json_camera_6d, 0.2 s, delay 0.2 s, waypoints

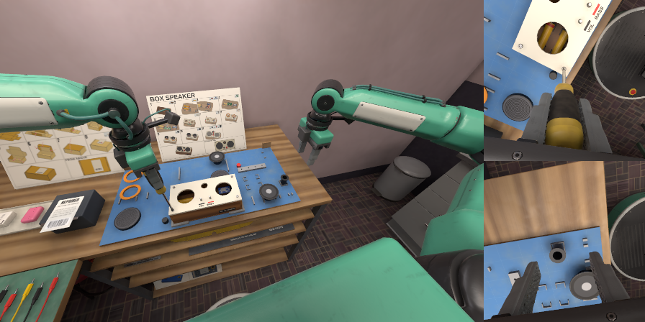R 223 -19 590, -1 72 70, 24 68 -70, 55. L -222 48 439, 1 72 70, 53 58 -61, 29. Base. Camera 576, 0 -72 -70
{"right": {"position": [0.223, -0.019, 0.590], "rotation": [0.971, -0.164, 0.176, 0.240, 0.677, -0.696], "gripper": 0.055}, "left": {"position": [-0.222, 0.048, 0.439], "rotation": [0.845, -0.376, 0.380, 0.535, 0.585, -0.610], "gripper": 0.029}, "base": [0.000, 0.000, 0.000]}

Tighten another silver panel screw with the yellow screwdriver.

{"right": {"position": [0.222, -0.020, 0.589], "rotation": [0.971, -0.162, 0.177, 0.240, 0.681, -0.692], "gripper": 0.055}, "left": {"position": [-0.224, 0.053, 0.443], "rotation": [1.000, 0.012, -0.024, -0.025, 0.690, -0.724], "gripper": 0.000}, "base": [0.000, 0.000, 0.000]}
